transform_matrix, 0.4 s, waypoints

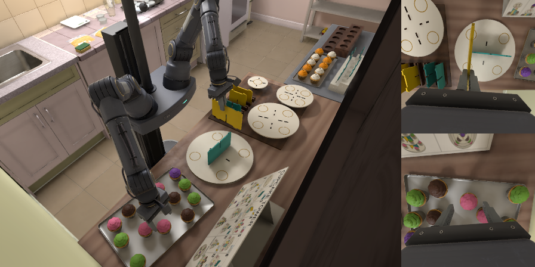R 533 -527 93, 17 0 -99, 0 -100 0, 69. L 472 -15 229, 18 -1 -98, -9 -100 0, 4. Base. Camera 920 -751 988, -42 53 -73, 81 58 -4
right matrix: 0.986 0.000 0.169 0.533 0.000 -1.000 0.000 -0.527 0.169 0.000 -0.986 0.093; gripper: 0.069
left matrix: 0.980 -0.092 0.175 0.472 -0.091 -0.996 -0.012 -0.015 0.176 -0.005 -0.984 0.229; gripper: 0.004
base: 0.000 0.000 0.000

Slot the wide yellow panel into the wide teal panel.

right matrix: 0.986 0.001 0.169 0.533 0.000 -1.000 0.000 -0.527 0.169 0.000 -0.986 0.093
left matrix: 0.976 -0.112 0.186 0.495 -0.110 -0.994 -0.020 -0.104 0.187 -0.001 -0.982 0.201; gripper: 0.000
